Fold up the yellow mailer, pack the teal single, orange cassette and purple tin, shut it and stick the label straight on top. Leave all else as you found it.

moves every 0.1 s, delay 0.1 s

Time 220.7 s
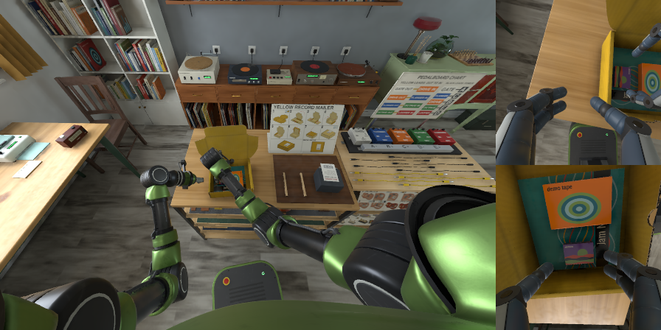C554 R459686370500600501510501400074t500454646i512545647m488545647e517644288 L429677350496591541599500511034t500526646i512475646m488475647e436656248 E490554

hold
hold
hold
R501478491499506505500t500508500i500492500m500492500
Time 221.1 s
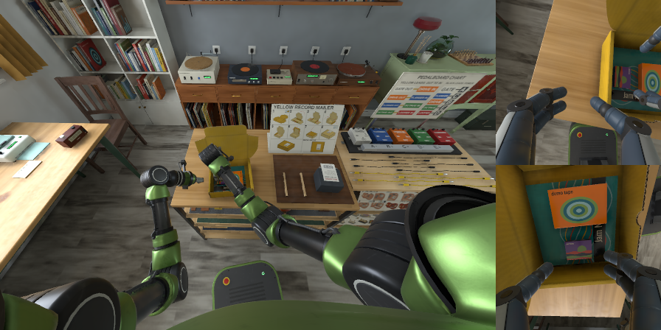C554 R459684370500600500510500401074t500454646i512545647m488545647e517644288 L429677350496591541599500511034t500526646i512475646m488475647e436656248 E490554

R501458484499514511500t500511500i500488500m500488500
R501450480498523518500t500511500i500488500m500488500
R501457480496528523500t500511500i500489500m500489500
R501464484495532526500t500509498i500494499m500494499
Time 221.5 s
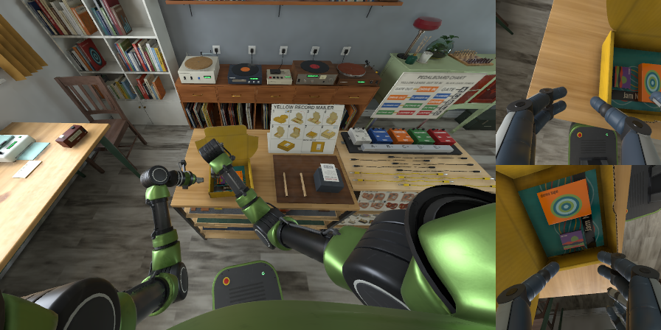C554 R458669365481598500487498401051t500465646i512533647m488533647e519646286 L429677350496591541599500511034t500526646i512475646m488475647e436656248 E490554

R500468488495533526500t500503500i500497500m500497500
R499471492495533526500t500507498i500495499m500494499
R498473495496533526500t500516496i500488498m500488498 L502499500
R500473497496533526500t500504500i500497500m500497500 L507500502
